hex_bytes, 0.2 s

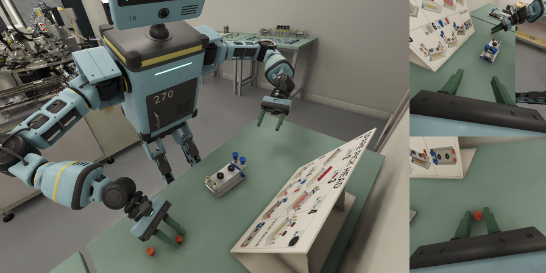R -125 550 259, 70 64 -32, -42 0 -91, 29. L 219 450 643, -46 50 -73, -85 0 53, 64. Base. Camera 1424, -5 60 80, 100 9 0

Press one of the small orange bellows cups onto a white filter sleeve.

800800800800800800EB78008008008008008006AA800800800
